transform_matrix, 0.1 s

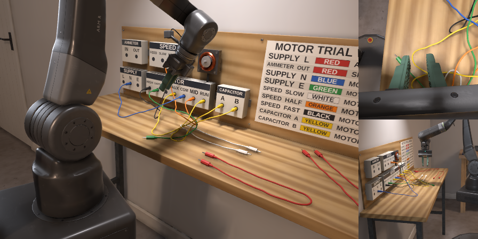R 418 168 998, -24 47 -85, 89 46 0, 24. Base. Camera -32 -545 1187, 55 76 -34, 82 -57 5
matrix: -0.390 0.890 -0.236 0.418 0.758 0.455 0.466 0.168 0.523 0.003 -0.853 0.998; gripper: 0.024
base: 0.000 0.000 0.000

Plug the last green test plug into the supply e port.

matrix: -0.501 0.823 -0.267 0.408 0.723 0.568 0.393 0.162 0.475 0.004 -0.880 0.978
